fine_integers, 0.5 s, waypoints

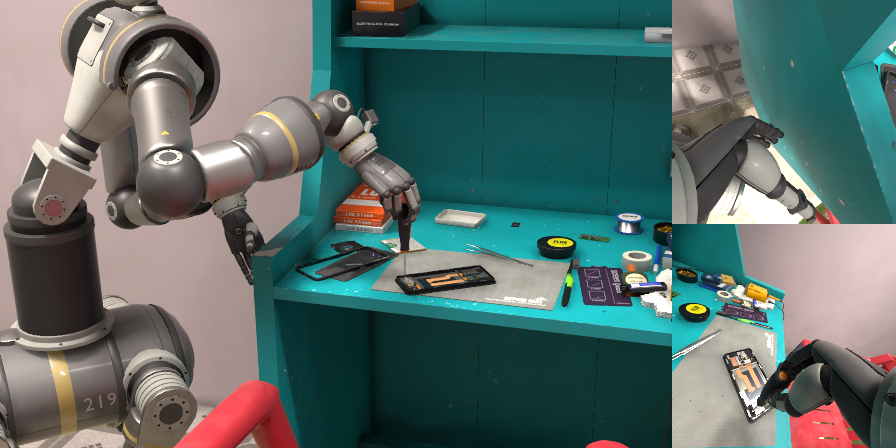R 511 -484 869, 24 9 -97, 37 -93 0, 14, tips 13 25 104, 21 52 106, 6 50 105, -8 37 47, -18 35 42. L 356 -233 727, -15 -90 -41, -48 -30 83, 81, tips 13 10 103, 18 -89 104, 3 -89 105, -11 -90 102, -24 -88 86. Camera -230 -1834 1407, 39 86 -34, 90 -43 -3
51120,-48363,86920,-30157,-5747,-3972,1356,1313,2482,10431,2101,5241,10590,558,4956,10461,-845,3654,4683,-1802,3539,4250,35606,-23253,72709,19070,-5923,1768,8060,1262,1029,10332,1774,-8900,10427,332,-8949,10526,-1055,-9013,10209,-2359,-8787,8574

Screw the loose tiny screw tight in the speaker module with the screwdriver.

51246,-48260,86922,-30290,-5597,-3618,68,1646,3541,10212,1897,4234,10301,552,4820,10416,-863,3566,4760,-1768,3543,4245,35615,-23326,72795,18982,-5907,1741,8060,1260,1028,10332,1776,-8898,10428,332,-8947,10526,-1057,-9014,10208,-2360,-8786,8575
